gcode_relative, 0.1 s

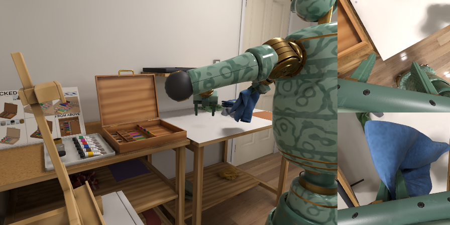R 476 -103 232, 78 6 -62, -62 -5 -78, 8. L 425 237 161, 38 -27 -88, -58 -81 0, 70. Base. Camera -382 841 397, 87 -44 -23, -45 -89 0

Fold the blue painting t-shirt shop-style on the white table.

T1 G91 G1 X10.3 Y6.3 Z-1.6 A-0.3 B1.1 C0.0 S4.1
